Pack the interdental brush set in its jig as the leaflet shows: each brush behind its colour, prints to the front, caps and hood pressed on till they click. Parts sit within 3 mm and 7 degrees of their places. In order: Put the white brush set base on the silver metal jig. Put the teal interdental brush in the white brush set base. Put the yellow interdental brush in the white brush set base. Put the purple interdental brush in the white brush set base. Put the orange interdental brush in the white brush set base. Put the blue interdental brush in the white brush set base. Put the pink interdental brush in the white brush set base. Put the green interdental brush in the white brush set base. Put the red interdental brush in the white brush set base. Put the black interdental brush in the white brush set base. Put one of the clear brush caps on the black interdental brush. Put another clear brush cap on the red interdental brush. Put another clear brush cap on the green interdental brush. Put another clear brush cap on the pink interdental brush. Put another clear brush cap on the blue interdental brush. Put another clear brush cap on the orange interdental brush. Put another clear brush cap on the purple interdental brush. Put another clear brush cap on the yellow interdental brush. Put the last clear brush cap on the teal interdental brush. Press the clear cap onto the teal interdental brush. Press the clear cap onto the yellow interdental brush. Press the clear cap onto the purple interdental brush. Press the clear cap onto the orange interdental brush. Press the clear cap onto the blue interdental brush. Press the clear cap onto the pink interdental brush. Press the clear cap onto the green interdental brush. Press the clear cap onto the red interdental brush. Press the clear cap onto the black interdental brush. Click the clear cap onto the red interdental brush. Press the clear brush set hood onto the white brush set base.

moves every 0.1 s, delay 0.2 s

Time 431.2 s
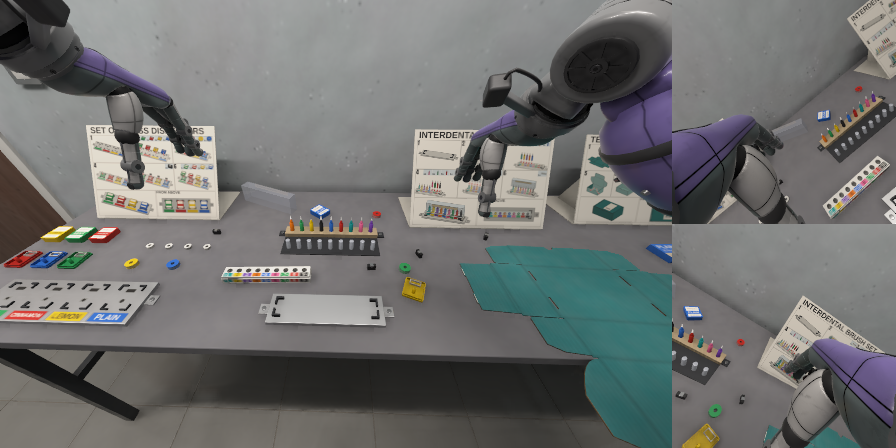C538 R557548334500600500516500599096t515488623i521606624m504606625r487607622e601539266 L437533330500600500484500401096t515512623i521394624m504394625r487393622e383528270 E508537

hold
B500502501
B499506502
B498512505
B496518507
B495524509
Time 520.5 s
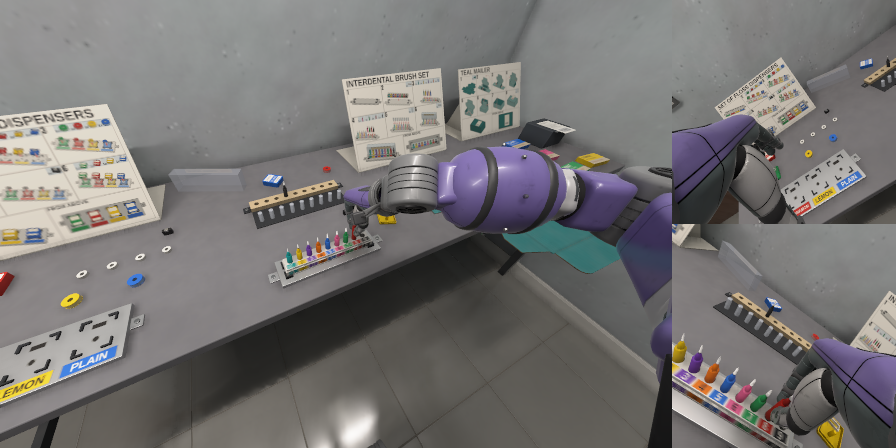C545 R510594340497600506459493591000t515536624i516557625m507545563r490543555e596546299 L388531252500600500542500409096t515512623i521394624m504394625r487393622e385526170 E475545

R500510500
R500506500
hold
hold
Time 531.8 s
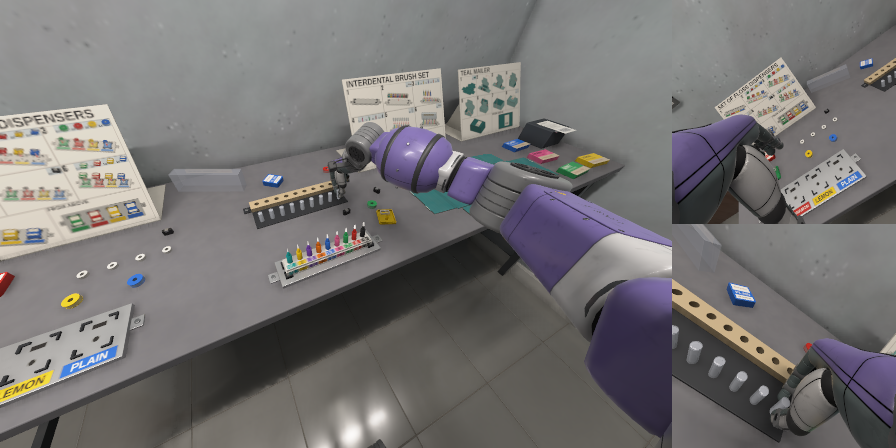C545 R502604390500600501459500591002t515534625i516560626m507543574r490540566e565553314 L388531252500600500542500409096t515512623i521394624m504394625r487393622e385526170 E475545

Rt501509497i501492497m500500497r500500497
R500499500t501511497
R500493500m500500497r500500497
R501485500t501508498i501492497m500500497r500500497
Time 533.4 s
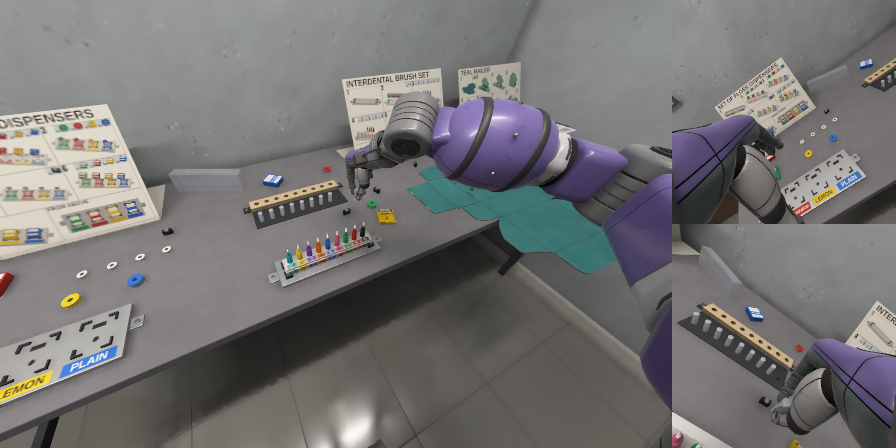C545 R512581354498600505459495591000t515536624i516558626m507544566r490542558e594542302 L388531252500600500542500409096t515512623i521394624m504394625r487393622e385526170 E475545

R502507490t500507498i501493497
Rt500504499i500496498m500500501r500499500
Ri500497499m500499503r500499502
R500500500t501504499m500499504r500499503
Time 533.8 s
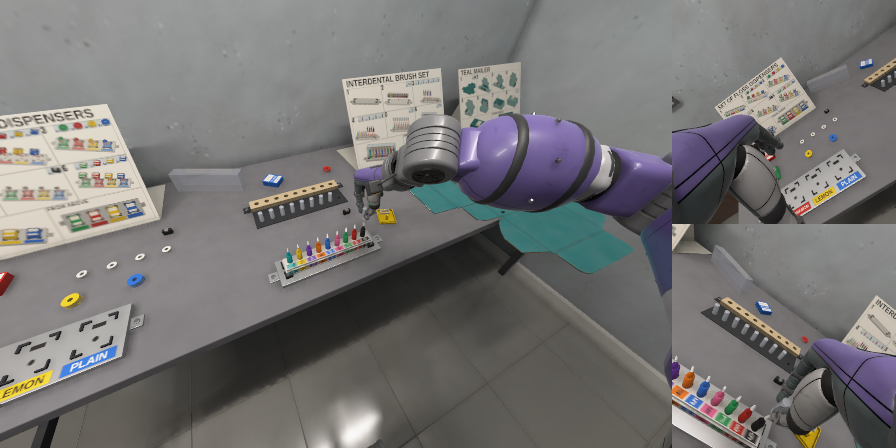C545 R515584343498600505459495591000t515536624i517557625m507545563r490543556e599541297 L388531252500600500542500409096t515512623i521394624m504394625r487393622e385526170 E475545

R500501500
R500505499
R500509499
R500511499500500501500
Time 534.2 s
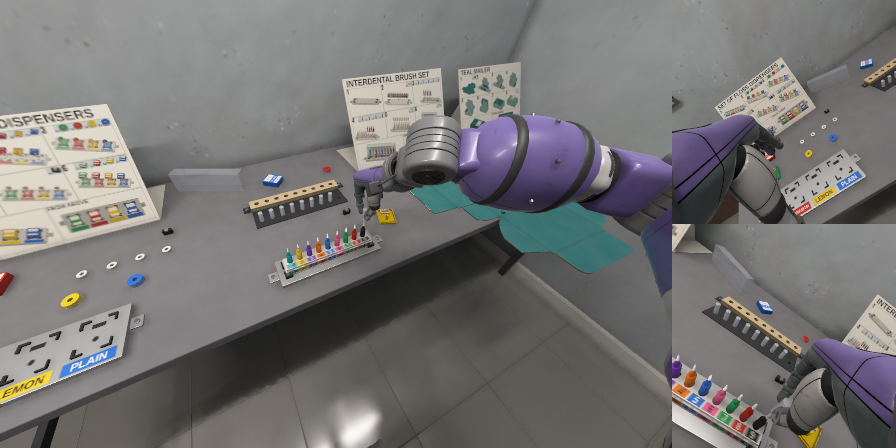C545 R515584343498600504459495591000t515536624i516558625m507544567r490542559e599541297 L388531252500600500542500409096t515512623i521394624m504394625r487393622e385526170 E475545

R500511500
R500510500
R500509500
R499507500
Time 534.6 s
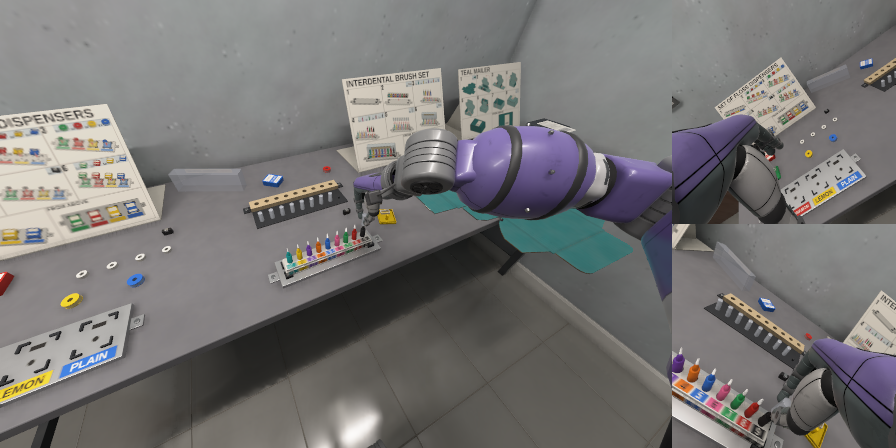C545 R515588342497600504459495591000t515536624i516558625m507544567r490542559e600542297 L388531252500600500542500409096t515512623i521394624m504394625r487393622e385526170 E475545

R499504500
R500502500
hold
hold
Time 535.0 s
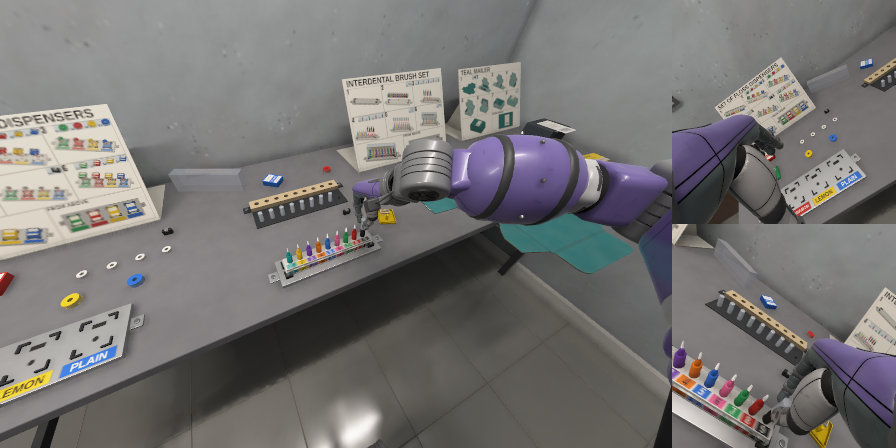C545 R515591342497600504459495591000t515536624i516558625m507544567r490542559e599543297 L388531252500600500542500409096t515512623i521394624m504394625r487393622e385526170 E475545

hold
Rt501502499i500498499
R500499500t500501500i500499500
R500498500t500499500i500501500
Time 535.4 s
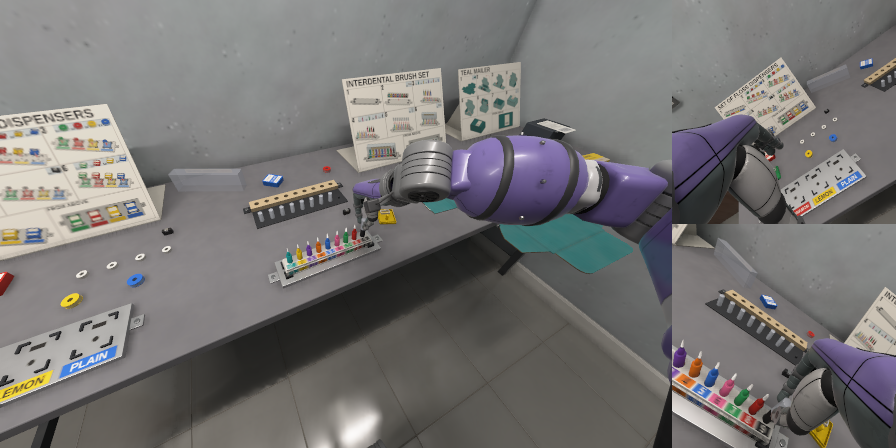C545 R515591342497600504459495591000t515536624i516558625m507544567r490542559e599543297 L388531252500600500542500409096t515512623i521394624m504394625r487393622e385526170 E475545

R500496500t500498500i500502500
R500490500t500498500i500502500
R499482502t500497500i500503500
R494478513t500493500i499507500m500500502r500499502
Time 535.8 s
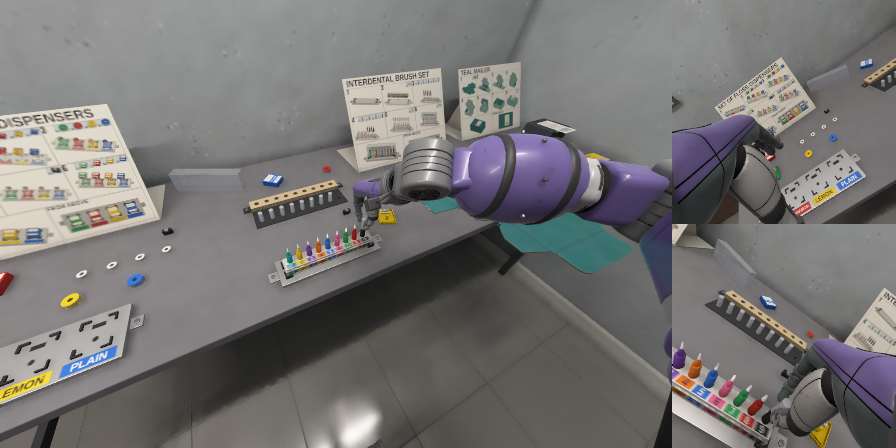C545 R515590342497600504459495591003t515534624i516560625m507544567r490542559e599543297 L388531252500600500542500409096t515512623i521394624m504394625r487393622e385526170 E475545

R487479527r500499504
R481486540499500499500r500499505e472502523
R478493547m499500502e465504525
R477498549499500499500i500501500r500500503e464504523
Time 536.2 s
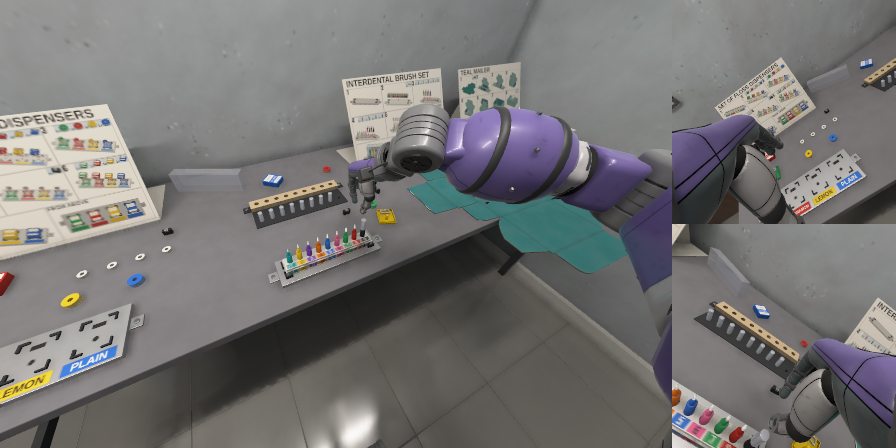C545 R511581350497600504459495591013t515528624i515566625m507544569r490541562e596542300 L388531252500600500542500409096t515512623i521394624m504394625r487393622e385526170 E475545

R477502549499500499500m500500502
R477509549499500499500m500500502
R478518547m500500502
R483531537500500500500m500500502
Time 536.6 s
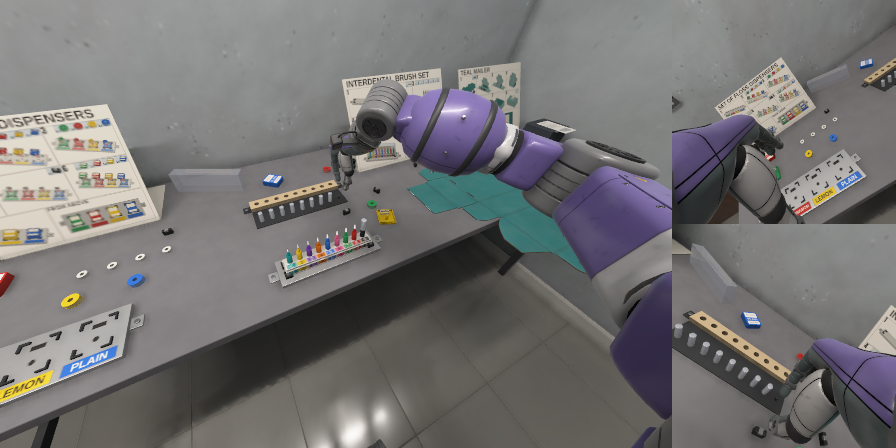C545 R502581371499600501459499591014t515527624i515567625m506544571r490541566e580544311 L388531252500600500542500409096t515512623i521394624m504394625r487393622e385526170 E475545

R488540527m500500502
R493541515
R498535506501500500500e493511499
R500526501m500500501
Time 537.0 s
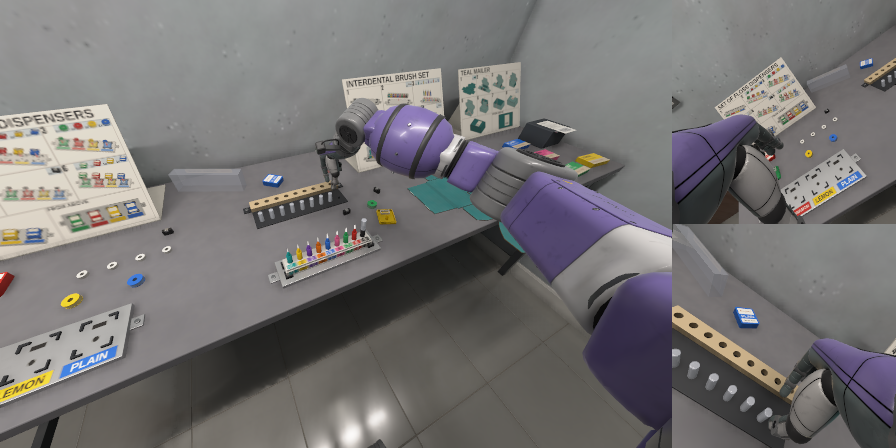C545 R495594386499600499459501591014t515527624i515568626m506544573r490541566e565549316 L388531252500600500542500409096t515512623i521394624m504394625r487393622e385526170 E475545

R501518500
R500509500
hold
hold
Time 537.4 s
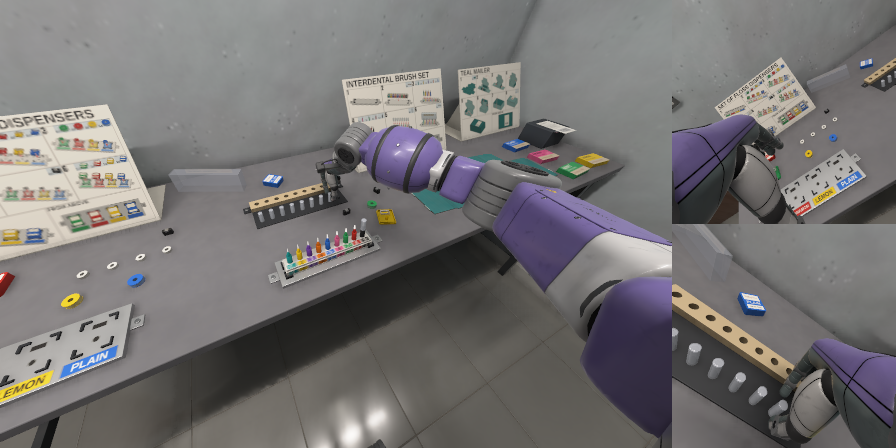C545 R495604386499600499459500591014t515527624i515568626m506544574r490541566e562553315 L388531252500600500542500409096t515512623i521394624m504394625r487393622e385526170 E475545

hold
Rt500504500i500495500
R500501500
Rt500504500i500494500
Rt500504500i500494500
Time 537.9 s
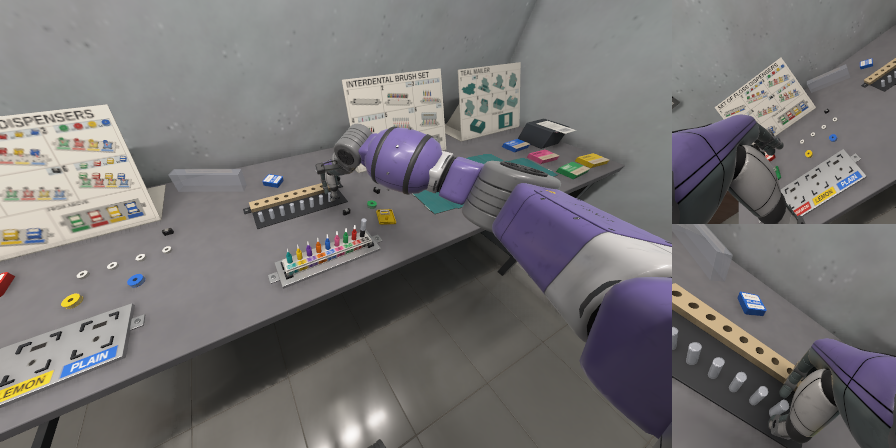C545 R495604387499600500459500591011t515528624i515565626m506544574r490541566e562553315 L388531252500600500542500409096t515512623i521394624m504394625r487393622e385526170 E475545

Ri500494500
Rt500504500i501494500
Rt500504500i501494500
Rt500501500i500497499
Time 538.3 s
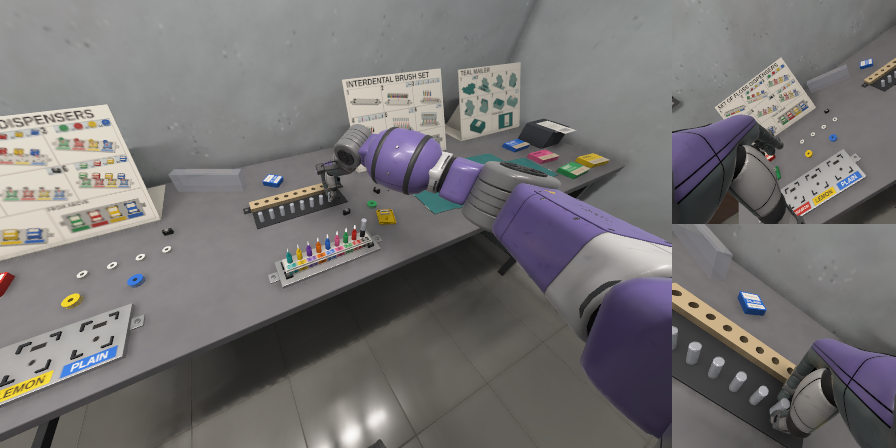C545 R495605387499600500459500591004t515533624i516559626m506544574r490541566e562553315 L388531252500600500542500409096t515512623i521394624m504394625r487393622e385526170 E475545

Rt501505498i501493497m500500498r500500499
Rt501509497i501491496m500500497r500500497
R500496500i501492497m500500497
R500490500t501510498m500500497r500500497
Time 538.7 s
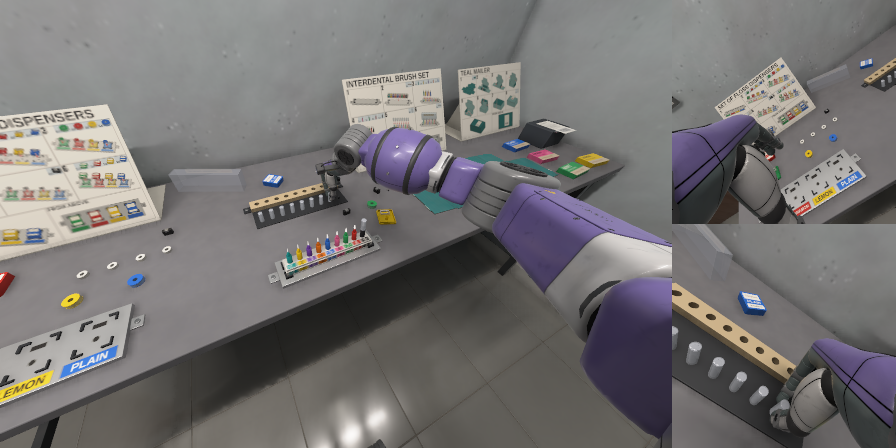C545 R495605387499600500459500591002t515533624i516556625m506544573r490541566e562553315 L388531252500600500542500409096t515512623i521394624m504394625r487393622e385526170 E475545

R501478499m500500497r500500497
R502466496m500500497
R504459487t501509497m500500497r500500497
R508458474501500500500t501506498i501494498m500500497
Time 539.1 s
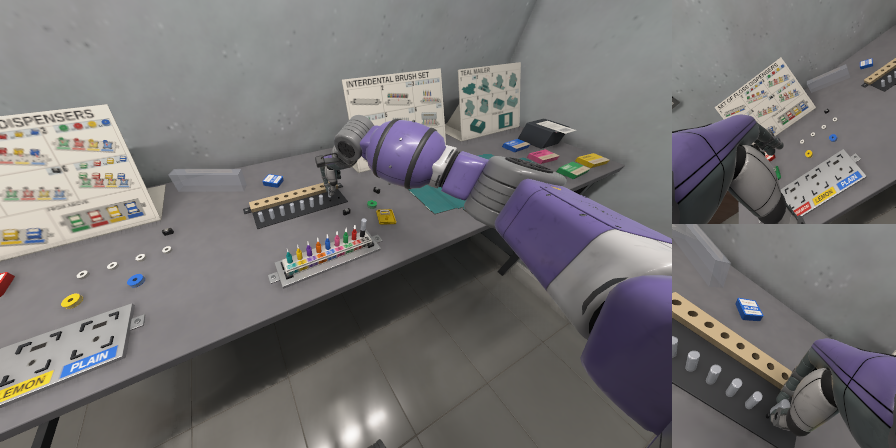C545 R495598386499600500459500591001t515534625i516556625m506544569r490541561e563551315 L388531252500600500542500409096t515512623i521394624m504394625r487393622e385526170 E475545

R514468461t501505499i501495499m500500497r500501498e533487492
R517479452501500500500t501506498i501494498e539490487
R518490447502500501500i501493498r500501499e539495483
R518497445t500508497i501492497e537496481
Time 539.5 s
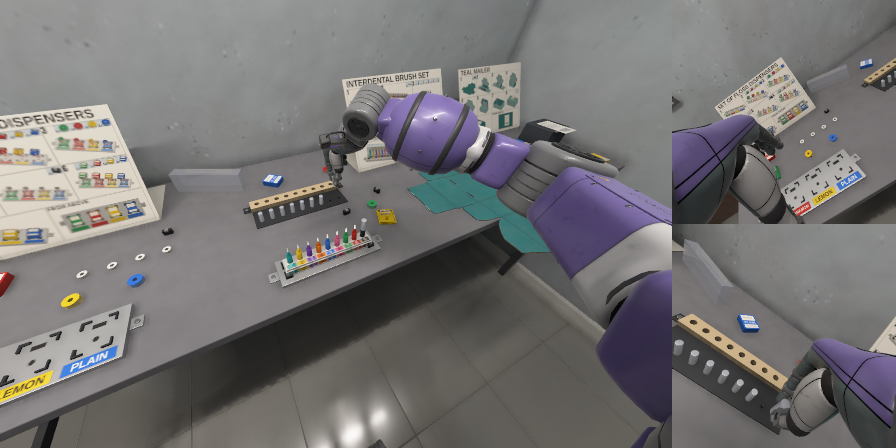C545 R499582374499600502459498591002t515534625i516556626m507544566r490541559e573545314 L388531252500600500542500409096t515512623i521394624m504394625r487393622e385526170 E475545

R518501446501500500500i501491497m500500499r500501498e533495481
R517504449m500501498
R514507458499500500500t501509498
R510509472
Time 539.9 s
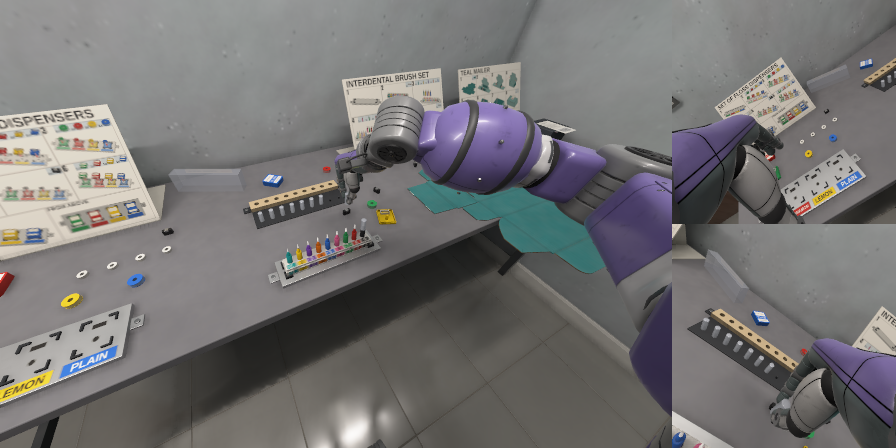C545 R506581351498600506459494591001t515534624i516556625m507544565r490542557e588543306 L388531252500600500542500409096t515512623i521394624m504394625r487393622e385526170 E475545

R505508485
Rt501507498i501493498
R500501498t501505499i500496499m500499501r500500501
Rt501504499m500499502r500499502
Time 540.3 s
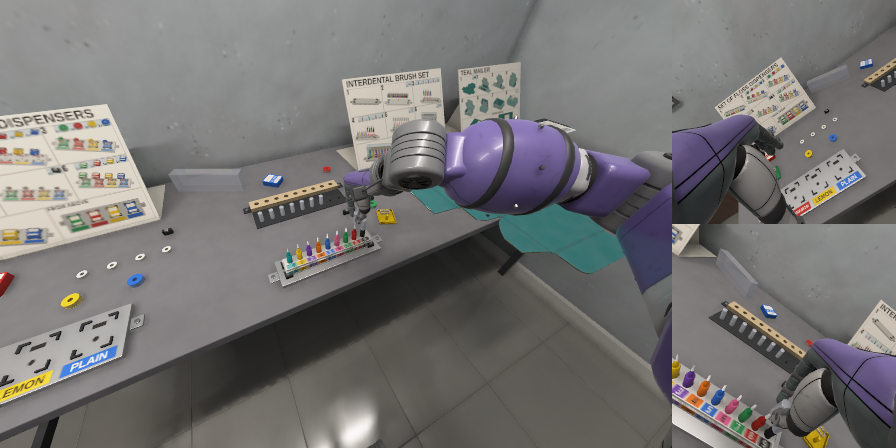C545 R510584340498600505459495591002t515534624i516556625m507545564r490543556e595543301 L388531252500600500542500409096t515512623i521394624m504394625r487393622e385526170 E475545

R500500500m500499503r500499503
R500502501
R499506501499500500500
R499510500
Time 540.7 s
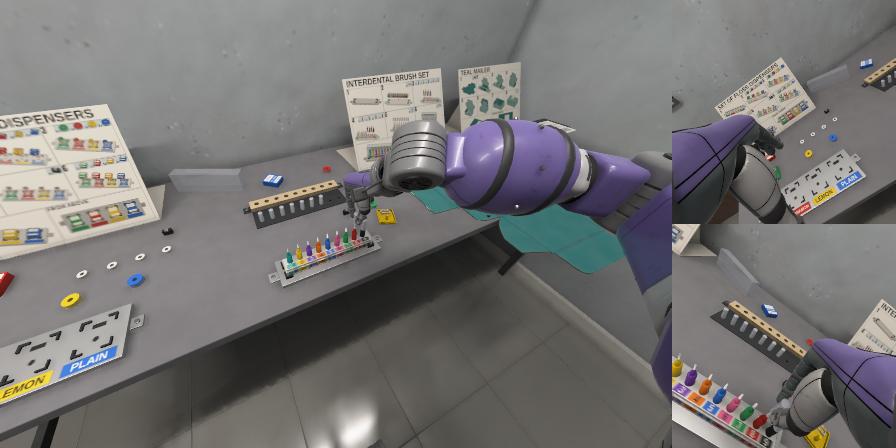C545 R510584340498600505459495591002t515534624i516557626m507544566r490542559e595543301 L388531252500600500542500409096t515512623i521394624m504394625r487393622e385526170 E475545

R500511500
R500511500
R500510500
R500507500m500500501r500500501
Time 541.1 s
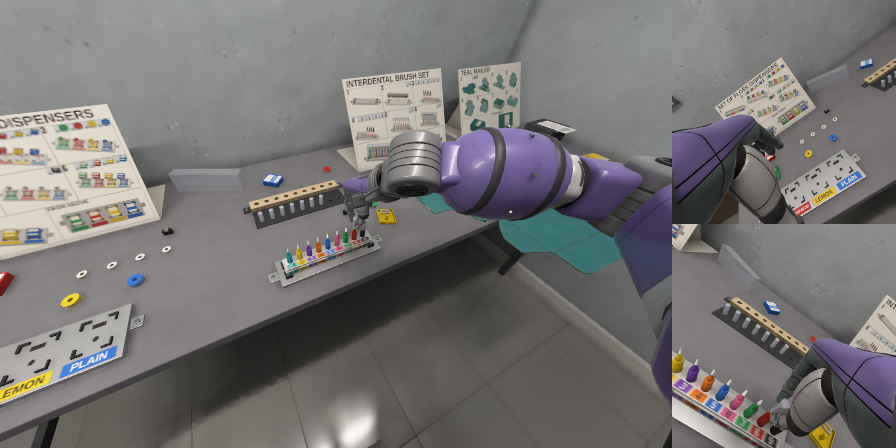C545 R510588340498600504459496591002t515534624i516557626m507544567r490542559e595544301 L388531252500600500542500409096t515512623i521394624m504394625r487393622e385526170 E475545

R500505500
R500503500
R500502500
hold
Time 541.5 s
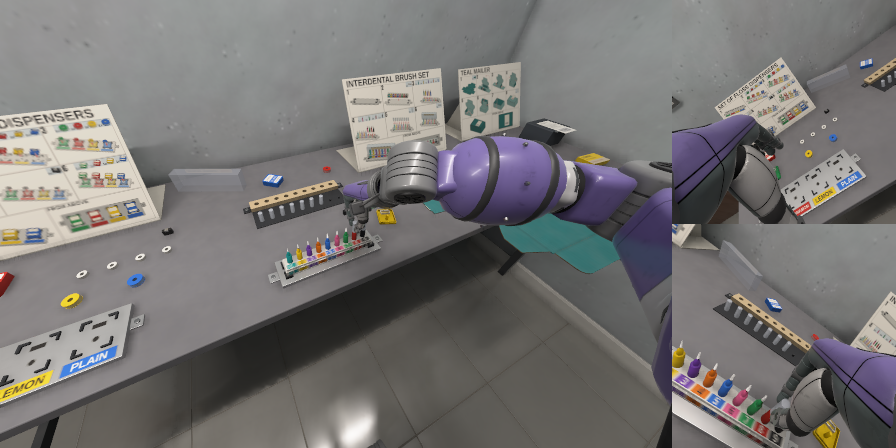C545 R510591340498600504459496591002t515534624i516557626m507544567r490542560e595545300 L388531252500600500542500409096t515512623i521394624m504394625r487393622e385526170 E475545

hold
hold
R500499500t500502499i500498499
R500498500t500501500i500499500
R500498500t500499500i500501500
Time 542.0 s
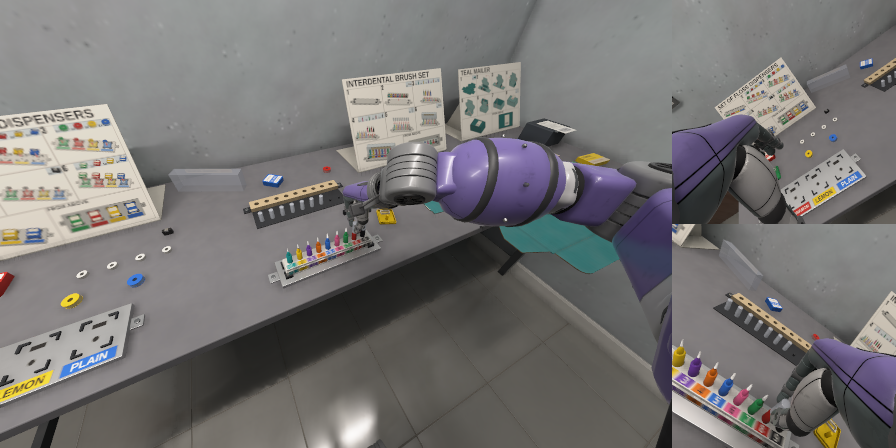C545 R510591340498600504459496591002t515534624i516557626m507544568r490542560e595545300 L388531252500600500542500409096t515512623i521394624m504394625r487393622e385526170 E475545

R500497500t500498500i500502500
R500490500t500498500i500502500
R499482502t500497500i499503500
R493478513t500492500i499510500m500500502r500499502
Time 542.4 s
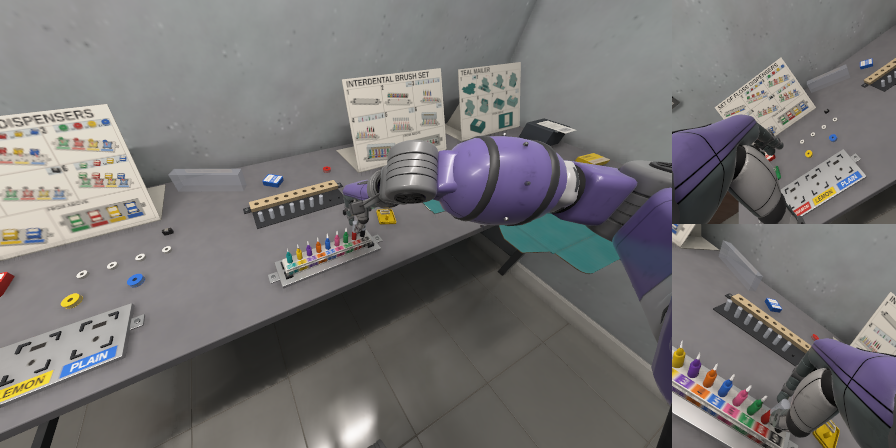C545 R510590340498600504459496591004t515532625i516558626m507544568r490542560e595545300 L388531252500600500542500409096t515512623i521394624m504394625r487393622e385526170 E475545

R486479527t500494500i499509500m500499504r500499504e482496515
R480487539499500500500t501497500i500506500r500499504e474499519
R477494546499500500500m500499503r500500503e467502521
R475499548499500500500t500501500i500500499m500500502r500500502
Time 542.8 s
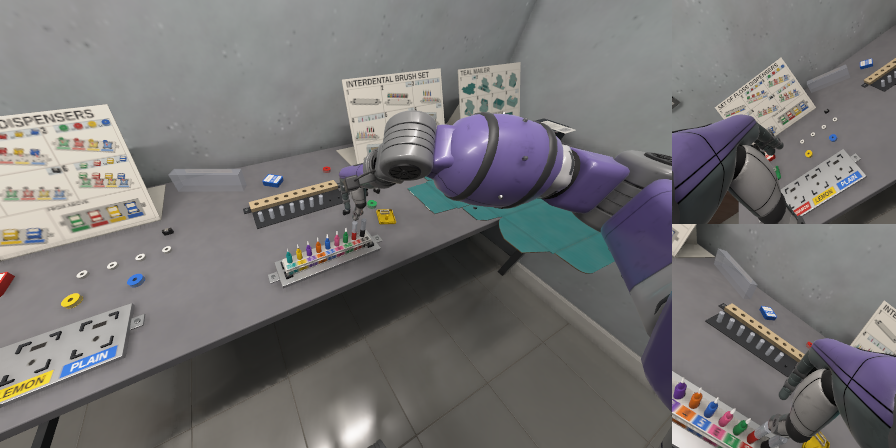C545 R507582346498600504459496591014t515526625i515566626m507544570r490541562e591543304 L388531252500600500542500409096t515512623i521394624m504394625r487393622e385526170 E475545

R474502549499500499500m499500502
R475509548
R476518546500500500500
R482531537500500500500
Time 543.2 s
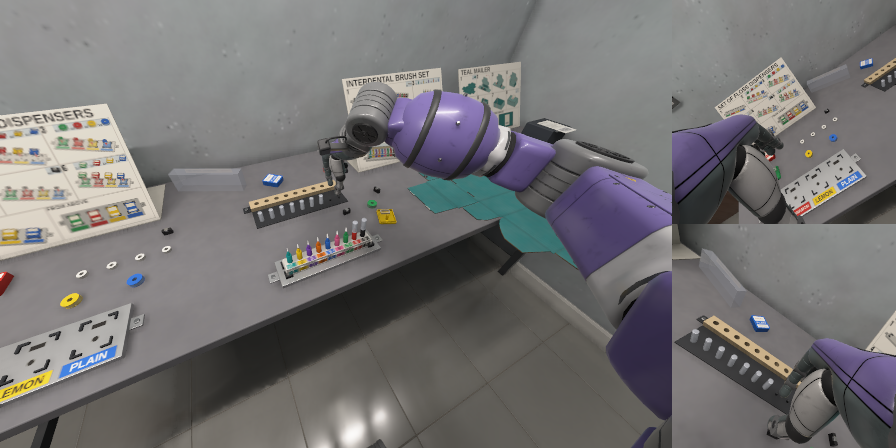C545 R497580366499600501459499591014t515526624i515567625m507543573r490541566e576544313 L388530252500600500542500409096t515512623i521394624m504394625r487393622e385526170 E475545

R487541527500500500500e475512503
R493542515
R497534506
R500526501
